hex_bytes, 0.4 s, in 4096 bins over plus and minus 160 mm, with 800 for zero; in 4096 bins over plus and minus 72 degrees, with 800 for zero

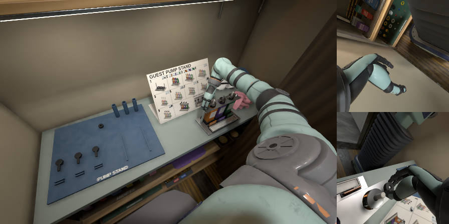R 210 504 503, 0 100 0, -61 1 -79, 20, tips 12 23 104, 20 56 105, 5 55 105. L -288 871 -237, 5 85 -53, 41 -50 -76, 39, tips 13 -4 104, 12 -75 105, 6 -36 62. Base. Head -31 46. Camera 1482, 1 74 67, 100 -2 0

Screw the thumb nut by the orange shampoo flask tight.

8057FE8027FA7FDD4CEEE800800800800800800800800800802804801800800800835800800800800800800800800800800800800800800
